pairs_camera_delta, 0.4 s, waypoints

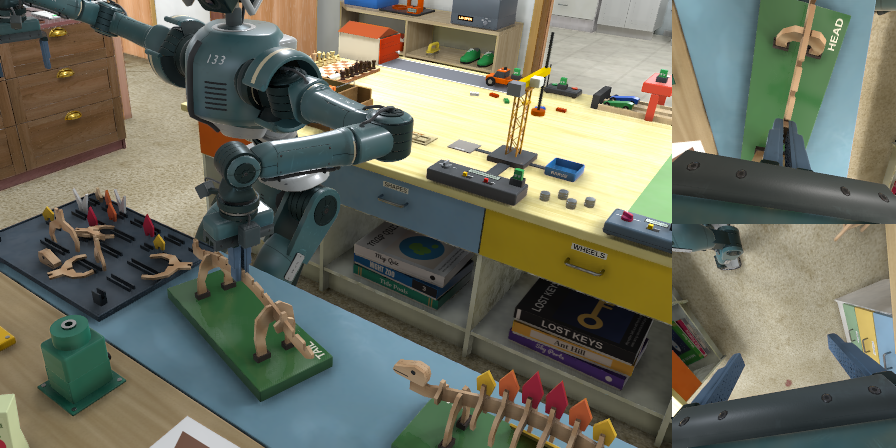R -813 -407 1650, -2 87 49, -73 33 -60, 110. L -169 84 1112, -6 86 51, 80 -27 54, 5. Base. Camera 745, 3 -87 -49

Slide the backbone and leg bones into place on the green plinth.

R: position x=+0 y=+0 z=-1 rotation rx=+0.1 ry=+0.0 rz=+0.0 | L: position x=+24 y=+17 z=-23 rotation rx=-1.0 ry=+0.0 rz=-1.2 grip=-4 | base forward=+0 left=+0 turn_left=+0.0
